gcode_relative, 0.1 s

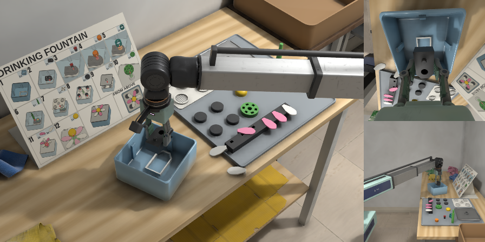R 792 -586 123, 0 0 -100, 36 -93 0, 39. Base. Camera 1320 125 1109, -45 -52 -72, -76 65 0

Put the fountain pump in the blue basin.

G91 G1 X-0.5 Y0.3 Z-10.6 A0.0 B0.0 C0.0 S29.4
